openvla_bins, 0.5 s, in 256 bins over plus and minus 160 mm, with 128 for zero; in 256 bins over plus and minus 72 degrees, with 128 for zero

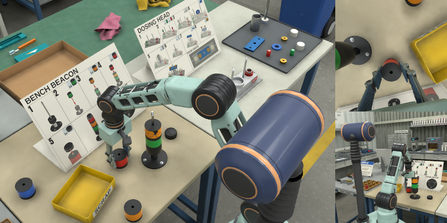R -171 162 1347, 0 71 71, -66 53 -53, 55. Base. Camera 1100, 0 -71 -71

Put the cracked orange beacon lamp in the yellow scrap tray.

128 127 127 128 128 128 150 128 128 128
